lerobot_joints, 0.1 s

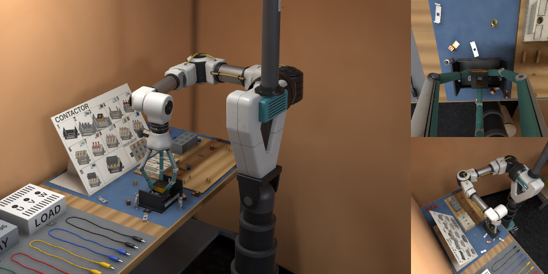R joints 88 11 -93 110 -96 88 35, 334 99 884, 1 0 -100, -44 -90 0, 45, tips 0 -29 199, 25 14 199, -25 15 199. Torso joints 335. Base. Camera -804 1457 1886, 52 -74 -42, -81 -58 2
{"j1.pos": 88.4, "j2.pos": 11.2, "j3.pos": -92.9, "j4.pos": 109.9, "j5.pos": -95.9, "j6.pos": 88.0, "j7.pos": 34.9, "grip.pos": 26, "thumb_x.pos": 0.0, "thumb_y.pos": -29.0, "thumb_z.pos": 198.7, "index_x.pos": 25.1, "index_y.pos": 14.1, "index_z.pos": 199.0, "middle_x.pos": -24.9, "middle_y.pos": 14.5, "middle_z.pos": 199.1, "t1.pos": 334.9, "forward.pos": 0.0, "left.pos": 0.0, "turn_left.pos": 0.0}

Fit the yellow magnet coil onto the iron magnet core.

{"j1.pos": 88.0, "j2.pos": 11.2, "j3.pos": -93.4, "j4.pos": 109.7, "j5.pos": -96.5, "j6.pos": 87.6, "j7.pos": 34.8, "grip.pos": 17, "thumb_x.pos": 0.0, "thumb_y.pos": -19.0, "thumb_z.pos": 196.4, "index_x.pos": 11.3, "index_y.pos": 5.2, "index_z.pos": 195.0, "middle_x.pos": -11.7, "middle_y.pos": 6.7, "middle_z.pos": 195.7, "t1.pos": 334.9, "forward.pos": 0.0, "left.pos": -0.1, "turn_left.pos": 0.0}
